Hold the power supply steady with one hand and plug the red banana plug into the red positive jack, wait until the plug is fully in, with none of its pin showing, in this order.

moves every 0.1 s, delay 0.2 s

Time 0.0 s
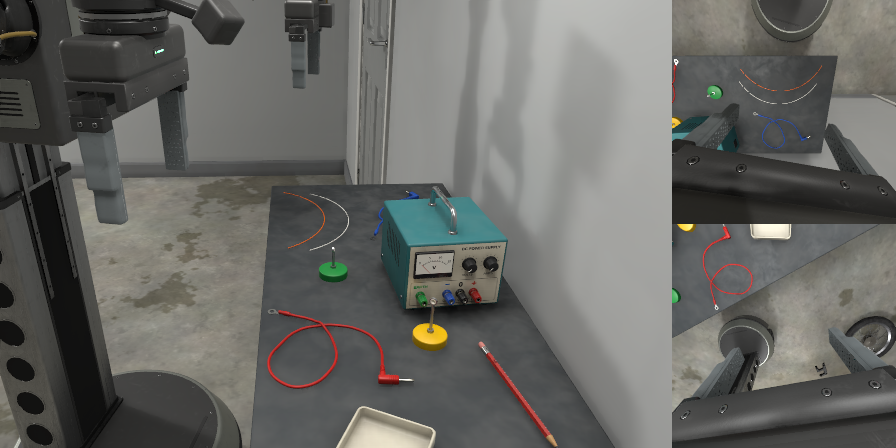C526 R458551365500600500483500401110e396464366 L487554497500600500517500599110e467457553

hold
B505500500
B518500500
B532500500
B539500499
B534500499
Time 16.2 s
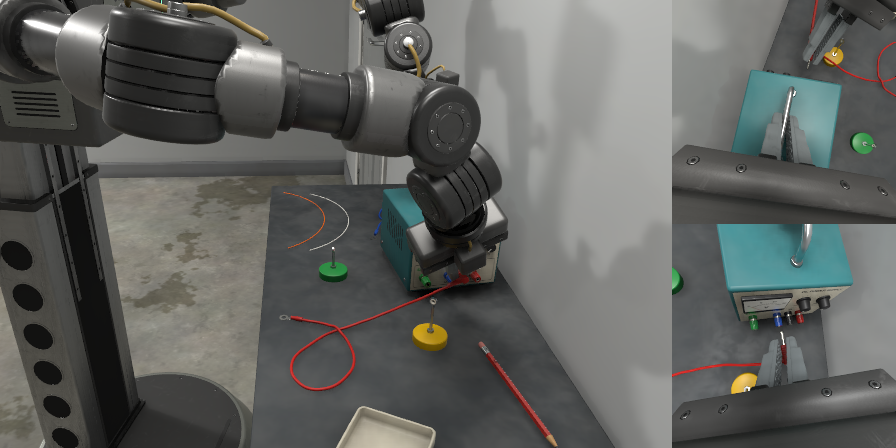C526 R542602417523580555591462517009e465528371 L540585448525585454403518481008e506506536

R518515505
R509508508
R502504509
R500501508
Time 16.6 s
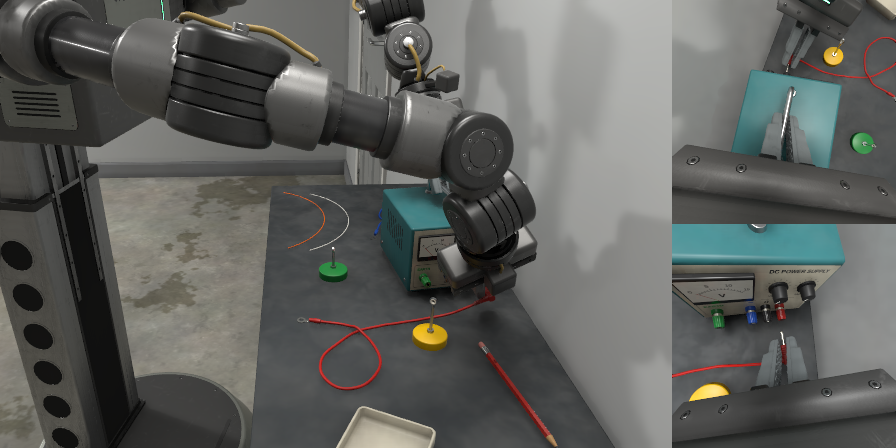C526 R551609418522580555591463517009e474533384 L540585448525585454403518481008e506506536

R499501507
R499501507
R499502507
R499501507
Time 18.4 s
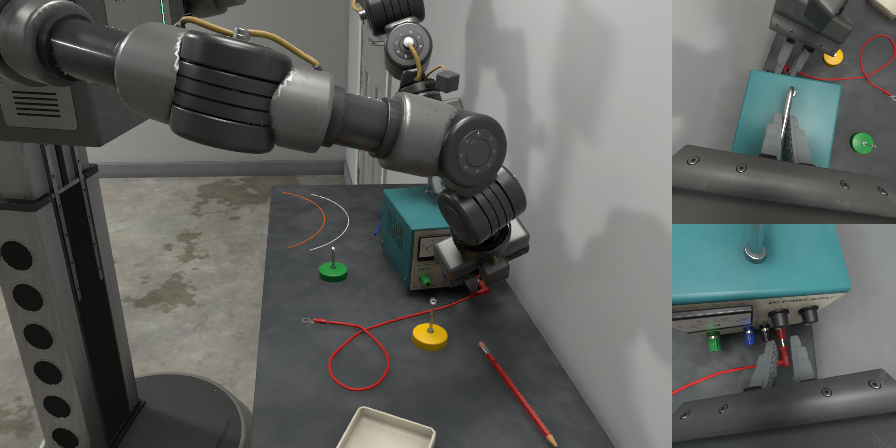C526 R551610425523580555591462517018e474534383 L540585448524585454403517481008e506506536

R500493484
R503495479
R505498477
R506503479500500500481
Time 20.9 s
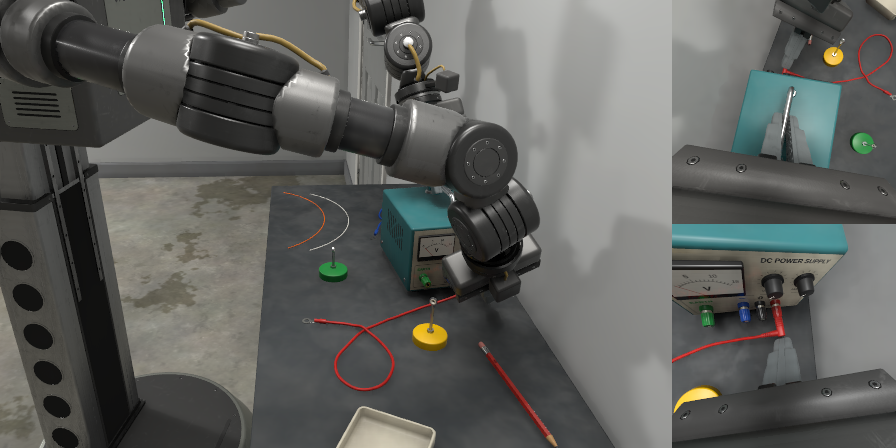C526 R553611417523581555591462517000e475534386 L540585448525585454403518481008e506506536

R499469478500500500540
R498463480500500500540 L499497501
R498465481500500500540 L499498502
R499473486 L499495503
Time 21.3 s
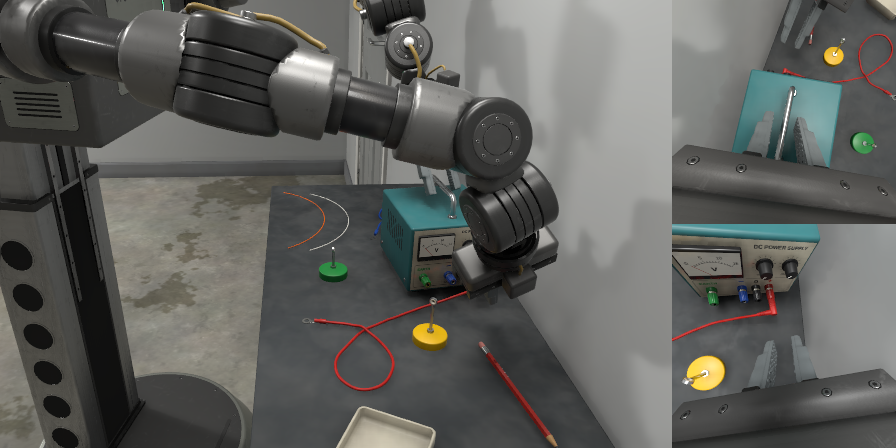C526 R554603408524581554591462517028e475530384 L540585448524585454403517481028e506506537

R500483491 L498490505
R500492496 L495480510
L492472514500500500532
L491466516
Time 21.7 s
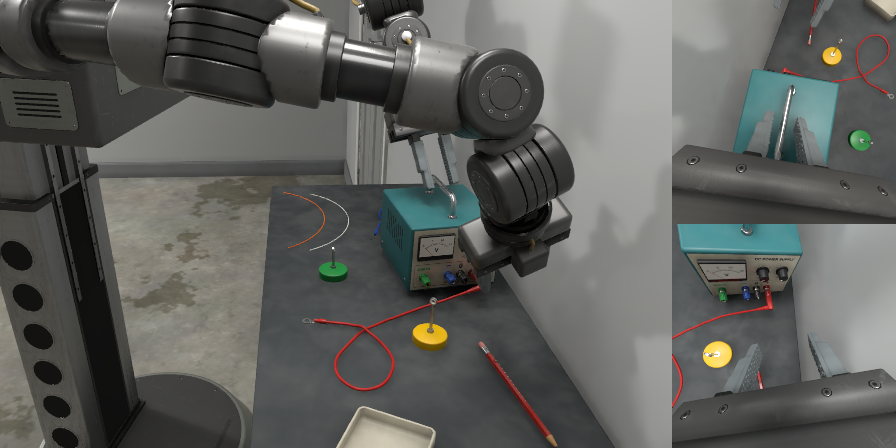C526 R553593403524581554591462517060e474523382 L539582449525585454403518481028e506504538

L492466513
L495474510
L497483506
L498493503
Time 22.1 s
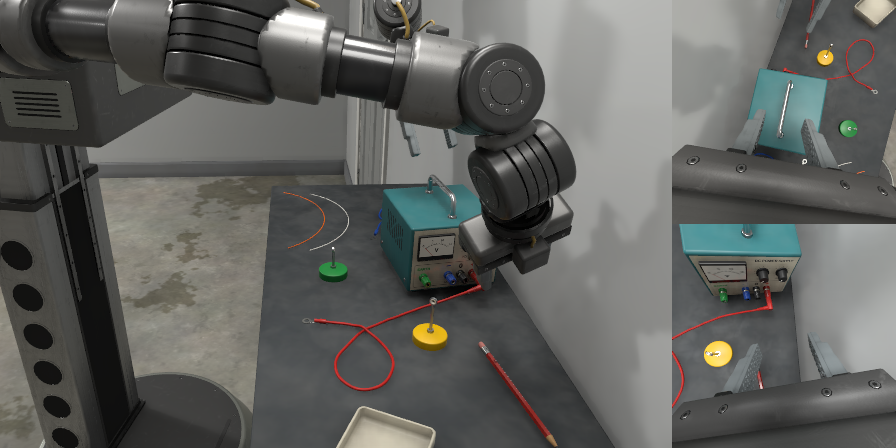C526 R553593403524581554591462517060e474522383 L536571454525585454403518481047e505496545

R500500500
L500499500
hold
hold
hold
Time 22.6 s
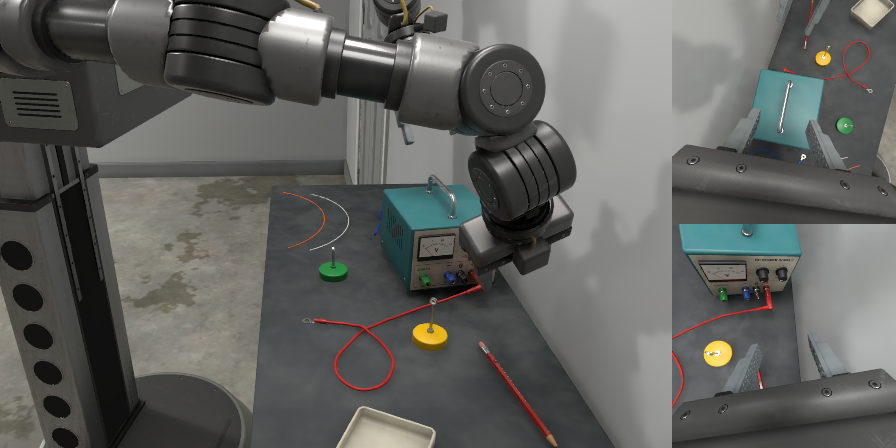C526 R553593403523581554591462517060e474522382 L536566456524585454403517481060e504493547

hold
R499499501
R498498501
hold
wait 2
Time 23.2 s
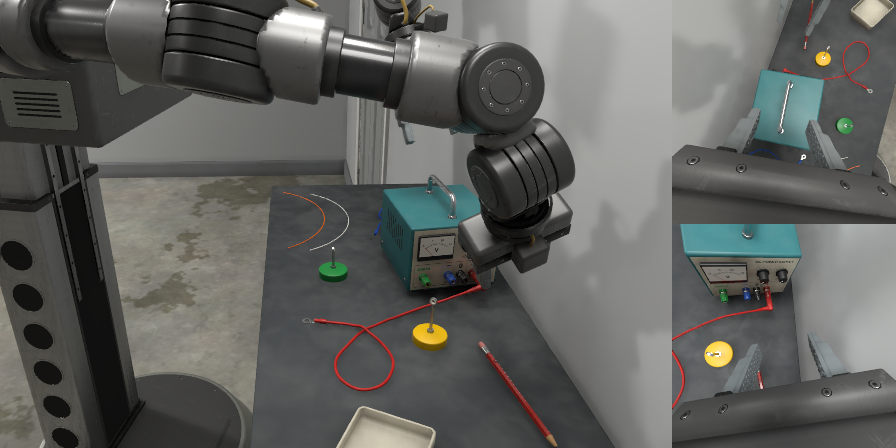C526 R553592403524581554591462517060e473522382 L536566456524585454403517481060e504493547

hold
hold
hold
R500500500
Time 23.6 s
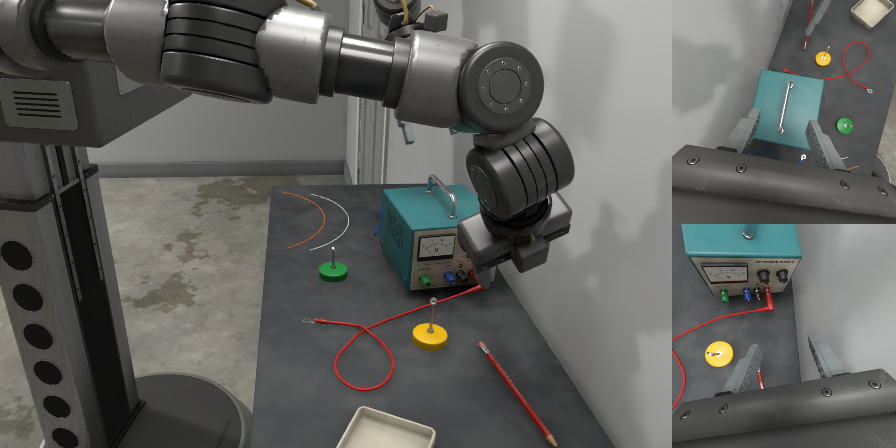C526 R553592403524581554591462517060e473522382 L536566456524585454403517481060e504493547

hold
hold
hold
hold
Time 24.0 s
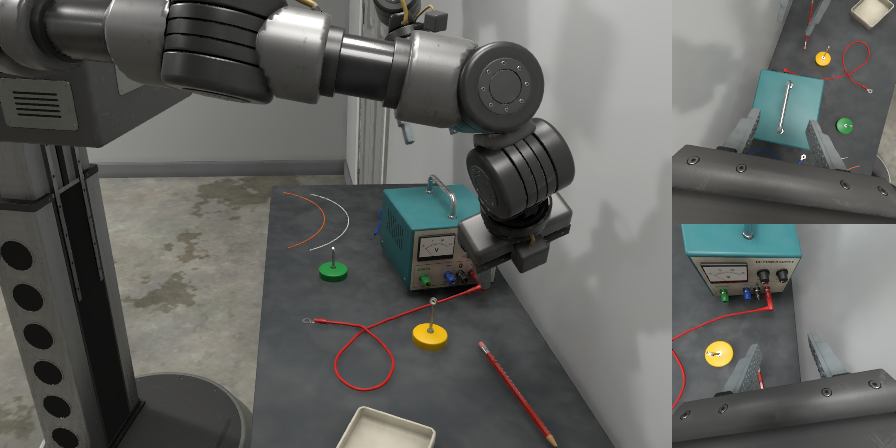C526 R553592403524581554591462517060e473522382 L536566456524585454403517481060e504493547

hold
hold
hold
hold
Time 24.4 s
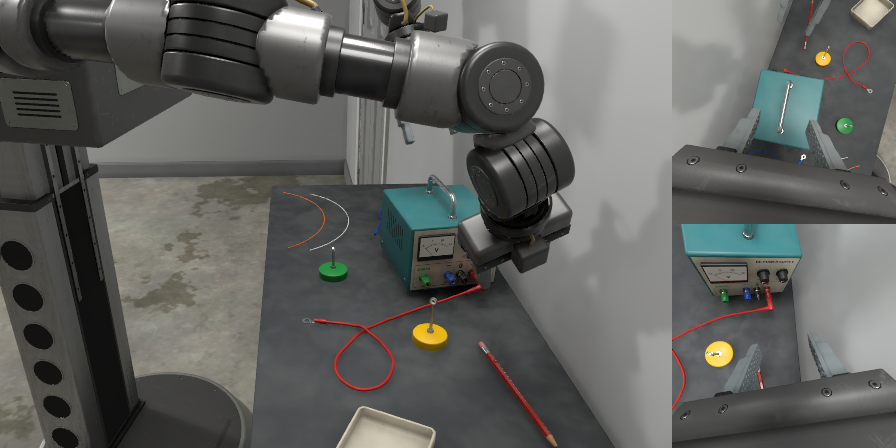C526 R553592403524581554591462517060e473522382 L536566456524585454403517481060e504493547

hold
hold
hold
hold
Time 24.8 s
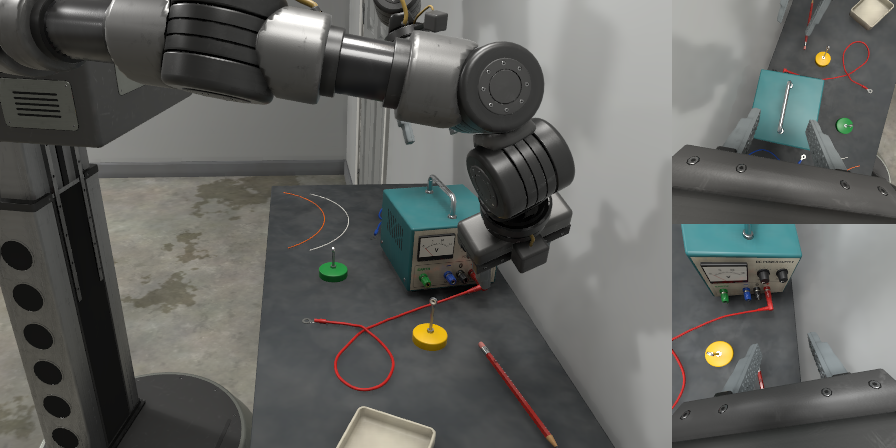C526 R553592403524581554591462517060e473522382 L536566456524585454403517481060e504493547

done
